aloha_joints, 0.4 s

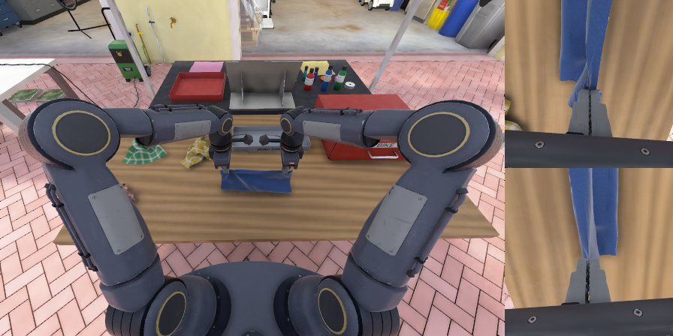R joints -6 33 14 95 -30 63 -56, 476 -122 141, 0 0 -100, 100 0 0, 2. L joints -11 35 11 93 -29 63 -53, 478 97 142, 0 0 -100, -100 -1 0, 1. Torso joints 466. Base. Head 0 52. Camera 49 0 693, 62 0 -78, 0 -100 0
[-0.190, 0.615, 0.196, 1.625, -0.499, 1.095, -0.934, 0.00, -0.106, 0.584, 0.239, 1.653, -0.522, 1.095, -0.973, 0.02, 0.466, 0.000, 0.000, 0.000, -0.001, 0.900]

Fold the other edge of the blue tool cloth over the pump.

[-0.173, 0.725, 0.186, 1.459, -0.507, 1.133, -0.988, 0.00, -0.096, 0.705, 0.226, 1.473, -0.533, 1.138, -1.027, 0.00, 0.465, 0.000, 0.000, 0.000, -0.001, 0.900]
